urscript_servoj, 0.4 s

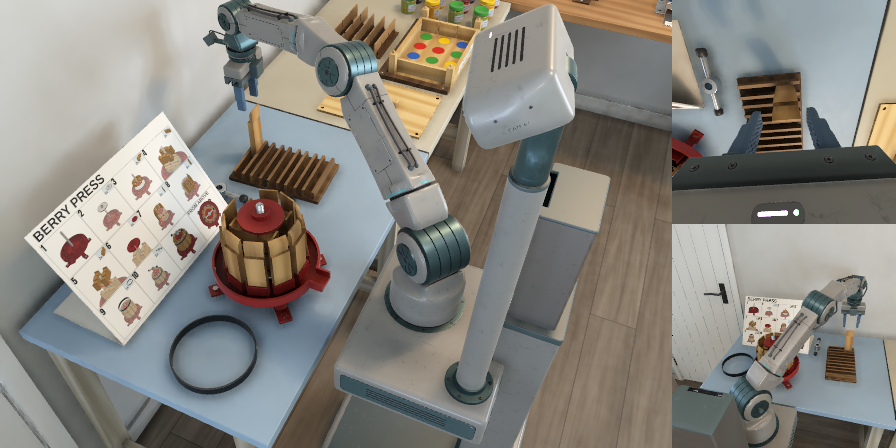R joints 38 50 20 53 -16 79 -23, 640 -318 189, 0 0 -100, 4 -100 0, 54. Torso joints 457. Base. Camera -96 795 1146, 28 -62 -73, -91 -40 0
servoj([0.6566, 0.8741, 0.3535, 0.9283, -0.2743, 1.3817, -0.4070])
rq_move(130)
set_torso([0.457])
set_base([0.000, 0.000, 0.0000])

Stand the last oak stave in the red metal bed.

servoj([0.6585, 0.8821, 0.3546, 0.9213, -0.2735, 1.3736, -0.4174])
set_base([0.000, 0.000, 0.0006])
